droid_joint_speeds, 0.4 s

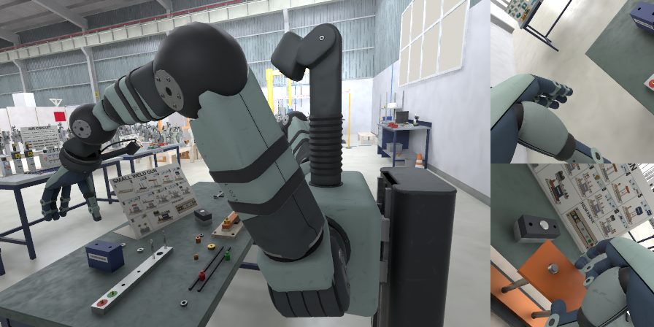R joints 159 43 -33 79 -11 -33 -45, 482 -578 176, 0 0 -100, 100 -1 0, 29, tips 13 12 92, 13 69 92, 6 38 53, -9 36 47. L joints 166 20 30 99 42 -30 -18, 522 192 340, 0 0 -100, -100 0 0, 81, tips 13 10 103, 18 -89 104, 3 -89 105, -11 -90 102. Torso joints 720. Base. Camera 42 542 518, 32 -93 -19, -95 -31 -6

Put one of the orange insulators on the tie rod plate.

[-0.03, 0.02, 0.01, 0.01, -0.01, 0.04, -0.01, 0.82, 0.000, 0.000, 0.000, 0.000, 0.000, 0.000, 0.000, 0.000, 0.000, 0.000, 0.000, 0.000, 0.00, 0.00, 0.00, 0.00, 0.00, 0.00, 0.00, 0.00, 0.000, 0.000, 0.000, 0.000, 0.000, 0.000, 0.000, 0.000, 0.000, 0.000, 0.000, 0.000, 0.000, 0.000, 0.000, 0.000]
